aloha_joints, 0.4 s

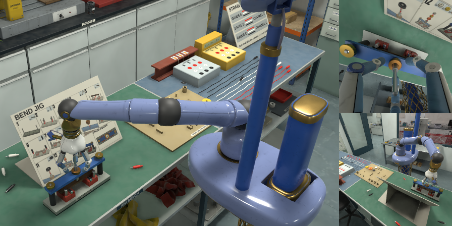R joints -74 69 -60 53 55 81 129, 445 484 133, 0 -1 -100, -17 -99 1, 52, tips 0 -34 146, 29 17 146, -30 17 146. Torso joints 596. Base. Camera -542 1180 1218, 51 -63 -58, -75 -66 5
[-1.292, 1.210, -1.043, 0.930, 0.956, 1.406, 2.256, 0.37, 0.000, -0.034, 0.146, 0.029, 0.017, 0.146, -0.030, 0.017, 0.146, 0.596, 0.000, 0.000, 0.000]

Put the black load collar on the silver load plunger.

[-1.293, 1.191, -1.047, 0.925, 0.945, 1.425, 2.261, 0.38, 0.000, -0.035, 0.146, 0.030, 0.018, 0.146, -0.030, 0.017, 0.146, 0.596, 0.000, 0.000, 0.000]
